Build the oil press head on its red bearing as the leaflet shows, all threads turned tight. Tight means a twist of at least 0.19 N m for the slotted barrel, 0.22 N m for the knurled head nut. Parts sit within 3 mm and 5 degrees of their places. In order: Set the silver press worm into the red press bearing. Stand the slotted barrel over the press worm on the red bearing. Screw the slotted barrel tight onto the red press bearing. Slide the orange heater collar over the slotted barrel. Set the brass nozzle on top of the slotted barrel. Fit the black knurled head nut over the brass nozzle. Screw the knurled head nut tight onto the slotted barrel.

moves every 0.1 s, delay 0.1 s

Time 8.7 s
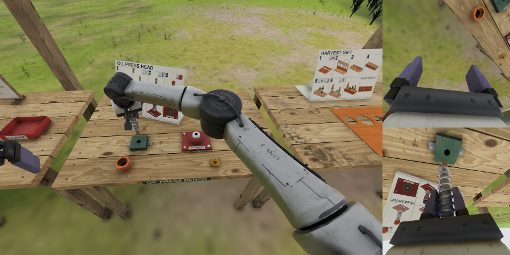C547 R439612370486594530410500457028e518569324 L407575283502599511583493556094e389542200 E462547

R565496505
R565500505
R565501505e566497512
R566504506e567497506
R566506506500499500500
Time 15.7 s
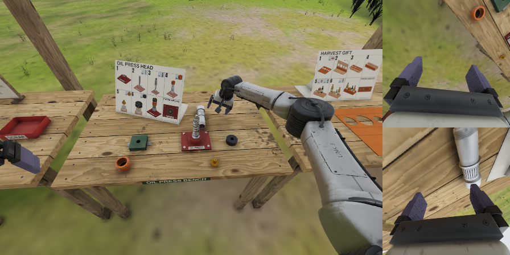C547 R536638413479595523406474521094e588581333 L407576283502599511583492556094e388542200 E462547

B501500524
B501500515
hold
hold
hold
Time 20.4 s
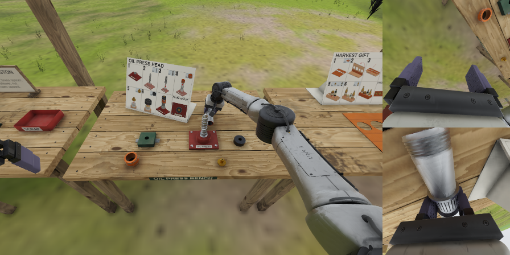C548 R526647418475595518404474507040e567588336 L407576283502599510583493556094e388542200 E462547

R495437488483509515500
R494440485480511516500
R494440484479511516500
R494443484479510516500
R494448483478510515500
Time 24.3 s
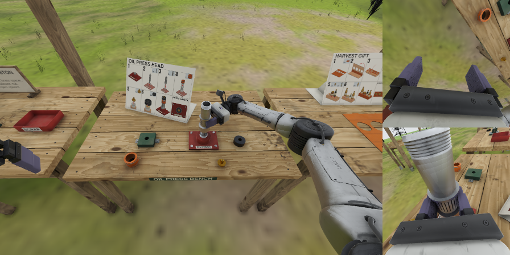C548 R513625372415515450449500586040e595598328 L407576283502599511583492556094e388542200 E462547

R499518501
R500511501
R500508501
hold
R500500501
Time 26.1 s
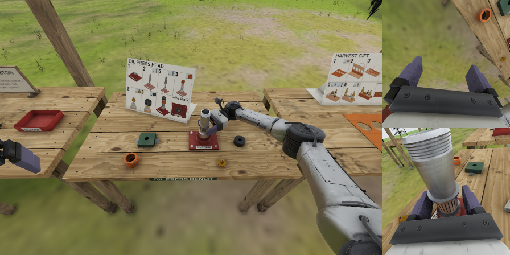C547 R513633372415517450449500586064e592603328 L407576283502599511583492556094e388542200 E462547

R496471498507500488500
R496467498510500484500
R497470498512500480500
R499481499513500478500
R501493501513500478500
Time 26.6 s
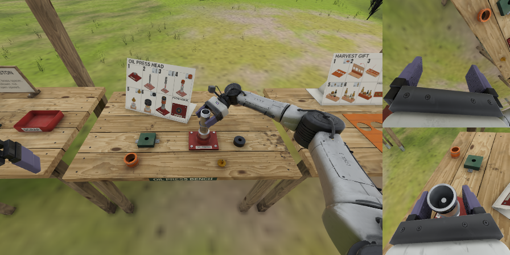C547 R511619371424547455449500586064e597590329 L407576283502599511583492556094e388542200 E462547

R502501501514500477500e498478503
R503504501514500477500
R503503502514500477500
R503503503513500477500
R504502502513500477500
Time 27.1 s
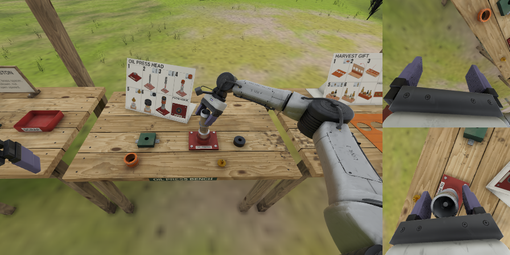C547 R512619372452583472450500586064e596580330 L407576283502599511583492556094e388542200 E462547

R504503502514500477500
R504502503514500477500
R504501503512500479500
R504500502510500482500
R502500501508500487500
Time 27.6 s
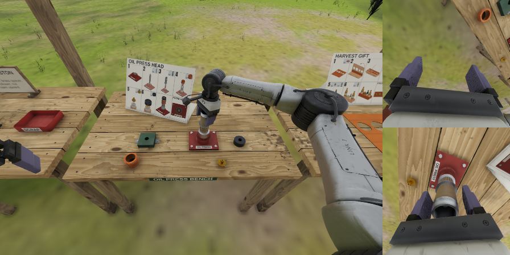C547 R515620373490599494450500587064e589573333 L407576283502599511583492556094e388542200 E462547

R501500501505500492460
R501500500502500497460
R501500500500500499460
hold
R500500500500499500460
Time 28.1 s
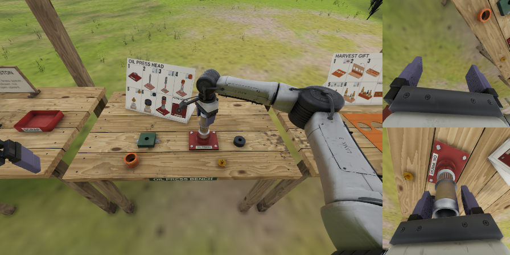C547 R515620374500600500450500587055e586572334 L407576283502599511583492556094e388542200 E462547

R500500500500500500460
R500500500500500500460
R500500501500500500490
R499500501500512500490
R500500501500532500490e499495500
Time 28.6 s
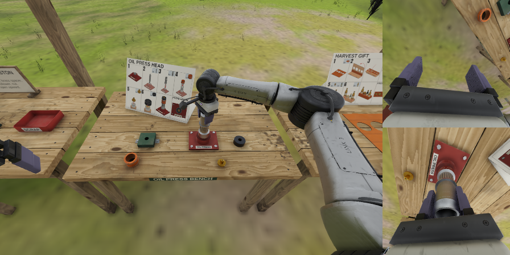C547 R515620374500600500451500587040e586572334 L407576283502599511583492556094e388542200 E462547

R500500501500547500500
R500501501500553500500
R499501501500554500500
R499501501500554500500
R499501501500554500500
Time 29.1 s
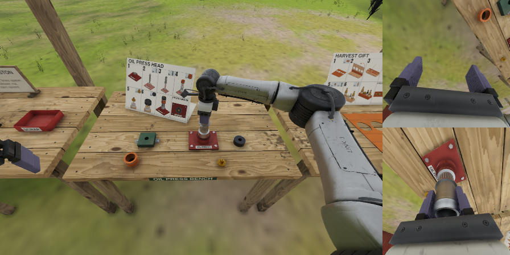C547 R515620373500600500535500594040e586571334 L407576283502599511583492556094e388542200 E462547

R500500501500554500500
R500500501500554500500e500498500
R500500501500554500500
R500500501500554500500 L500500500
R500501501500554500500
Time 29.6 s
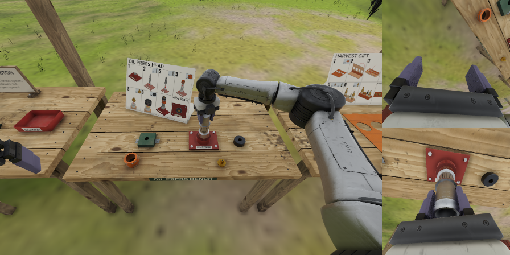C547 R515620373500600500597500523040e586571334 L407576283502599511583492556094e388542200 E462547

R500501502500554500500e499497500
R500501502500554500500
R500501502500554500500
R500500501500554500500
R500500501500554500500
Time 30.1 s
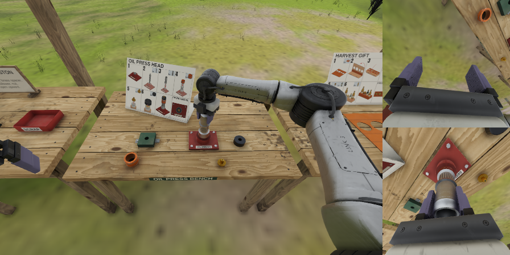C548 R515620373500600500574500433040e586570334 L407575283502599511583492556094e388542200 E462547

R501500501500554500500
R501500501500553500500e500497500
R501500501500553500500
R501500501500542500500
R501500501500521500500
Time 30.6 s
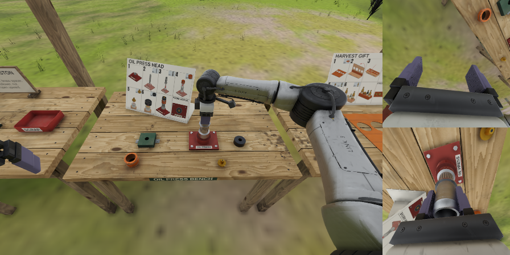C547 R515621373500600500486500401040e586570333 L407576283502599511583492556094e388542200 E462547

hold
hold
R501500501500500500511
hold
hold
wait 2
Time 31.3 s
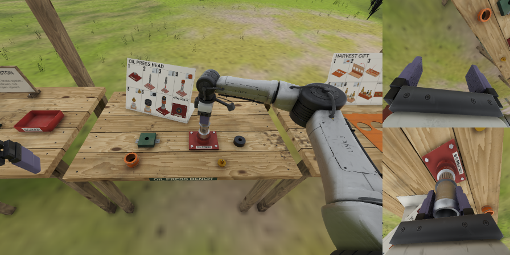C547 R515621374500600500476500403040e586570334 L407576283502599511583492556094e388542200 E462547

R500500500
R499500499500496500500
R499500499500478500500
R500500500500458500500
R501500500500448500500e498499501
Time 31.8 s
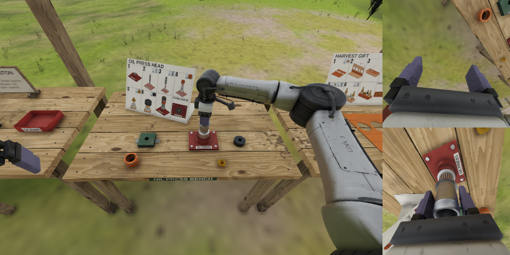C547 R515621374500600500488500401051e586570333 L407576283502599511583492556094e388542200 E462547

R500500500500446500500
R500500500500446500500
R500500500500446500500
R500500500500446500500
R500500500500447500500e500500500
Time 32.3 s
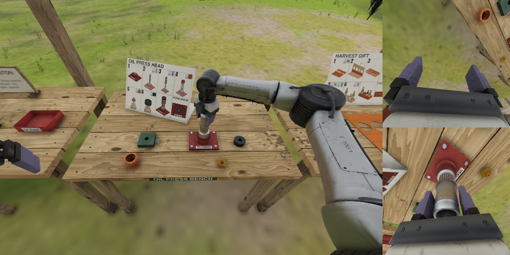C547 R515620374500600500576500435051e586570333 L407576283502599511583492556094e388542200 E462547

R500500500500446500500
R500500500500446500500
R500501500500446500500
R500500500500447500500e500500500
R500500500500446500500
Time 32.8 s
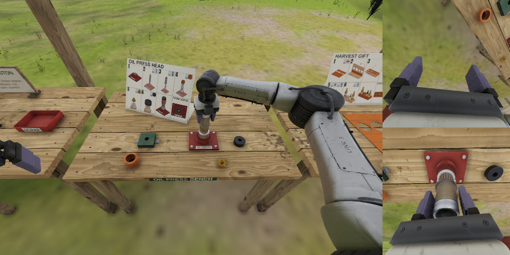C547 R515621374500600500598500518051e586571334 L407576283502599511583492556094e388542200 E462547

R500499500500446501500
R500500500500446500500
R500500500500447500500e499497500
R500501500500447500500
R500499501500446500500
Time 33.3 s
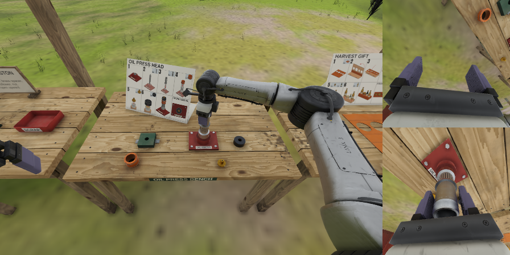C547 R515621374500600500530500595051e586571334 L407576283502599511583492556094e388542200 E462547

R500500500500446500500
R500501500500446500500
R500500500500446500500
R500499500500446500500
R500500500500447500500e500499500
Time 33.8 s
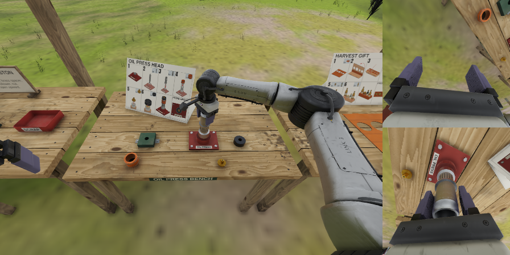C547 R515620374500600500436500577051e586572334 L407575283502599511583492556094e388542200 E462547

R500501500500447500500
R500500500500446500500
R500500500500446500500
R500500500500447500500e500499500
R500500500500446500500
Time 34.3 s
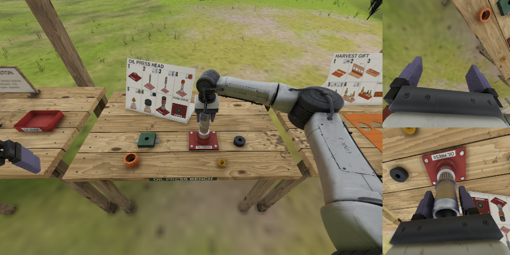C547 R515621374500600500401500489051e586572334 L407576283502599511583492556094e388542200 E462547

R500500500500446500500
R500500500500450500500
R500500500500468500500
R500500500
hold
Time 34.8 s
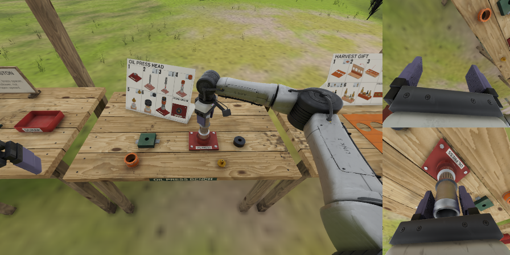C547 R515621374500600500443500418051e587573334 L407576283502599511583492556094e388542200 E462547

R500500500500500500460
R500500500500500500460
R500500500500500500460
R500500500500500500460
R501500501500500500460
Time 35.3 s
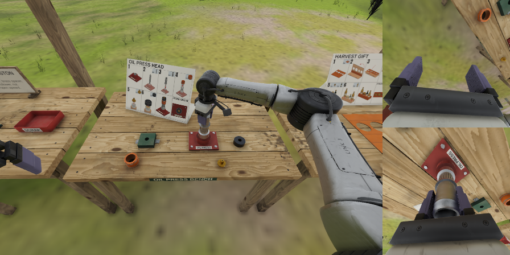C547 R515621374500600500445500417041e586573334 L407576283502599511583492556094e388542200 E462547

hold
R500500501500504500500
R500500501500522500500
R500500501500542500500e499497500
R500500501500552500500
R500500500500554500500
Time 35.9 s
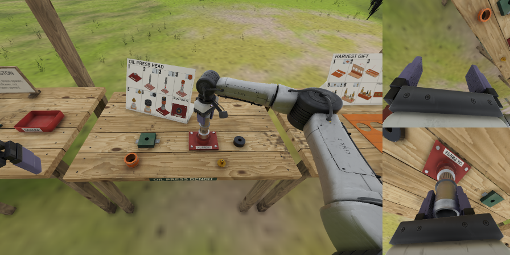C547 R515621374500600500422500437041e586573334 L407576283502599511583492556094e388542200 E462547

R500500500500555500500
R500500500500554500500
R500500500500553500500e499496500
R500500500500554500500
R500500500500554500500
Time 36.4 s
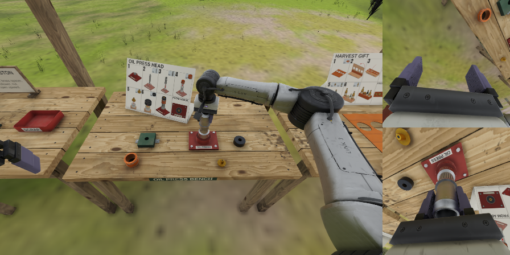C547 R515620374500600500405500531041e586571334 L407575283502599511583492556094e388542200 E462547

R500500500500553500500
R500500500500553500500
R500500501500554500500
R500500501500554500500e500498500
R500500501500554500500
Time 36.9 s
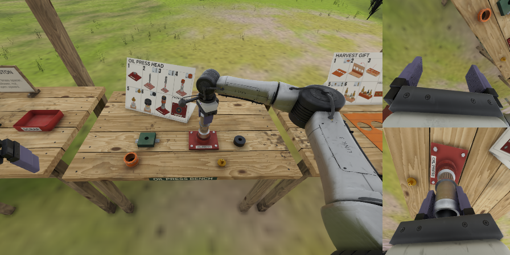C547 R515620373500600500474500596041e586571334 L407575283502599511583492556094e388542200 E462547

R499500501500554500500
R500500501500554500500
R500500501500554500500e499496500
R500500501500554500500
R500500501500554500500
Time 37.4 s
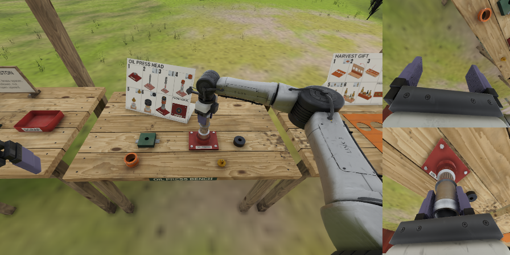C547 R515621373500600500566500575041e586571334 L407576283502599511583492556094e388542200 E462547

R500500501500553500500
R500500501500554500500
R500500501500554500500
R500500501500554500500
R500500501500554500500e499496500
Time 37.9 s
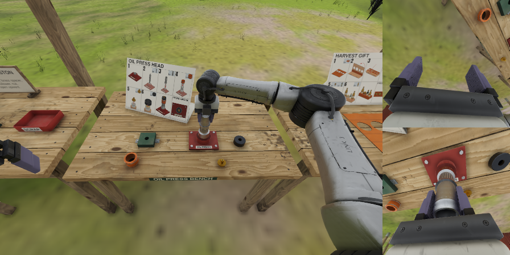C547 R515621373500600500600500495041e586571334 L407575283502599511583492556094e388542200 E462547

R500500501500554500500
R500500501500554500500
R500500501500553500500
R500500501500553500500
R501500501500554500500
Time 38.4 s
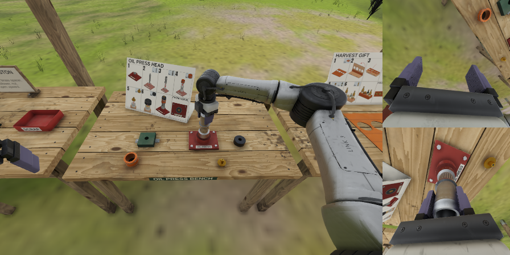C547 R515620373500600500551500414041e586569334 L407575283502599511583492556094e388542200 E462547

R501500501500550500500
R501500501500532500500e500497500
R500500501500512500500
hold
hold
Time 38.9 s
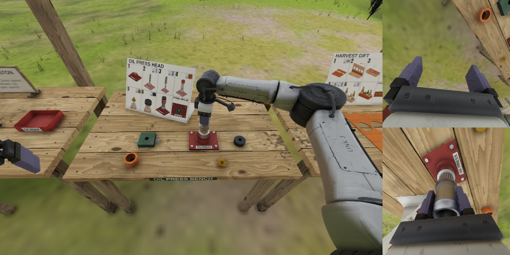C547 R515621374500600500476500403041e586569334 L407576283502599511583492556094e388542200 E462547

R501500501500500500510
hold
hold
hold
R500500500
hold
